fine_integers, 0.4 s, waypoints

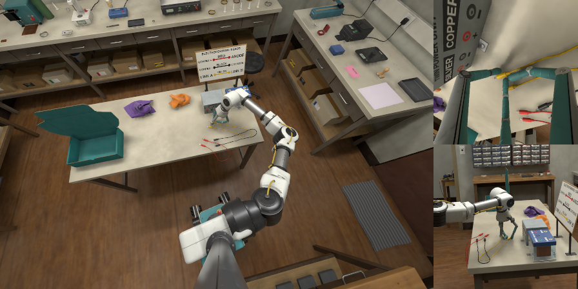R 658 -242 833, 20 28 -94, -98 13 -17, 19, tips 0 -18 200, 12 6 167, -14 8 200. Base. Camera 85 -32 1820, 37 -15 -92, -38 -93 0
65849,-24222,83305,-18689,20845,1044,1902,0,-1806,19952,1152,649,16734,-1431,810,20032,0,0,0

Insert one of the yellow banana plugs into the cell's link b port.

65861,-24310,82962,-18673,20901,952,2011,0,-1812,19949,1170,667,16748,-1541,915,19933,5,-4,0
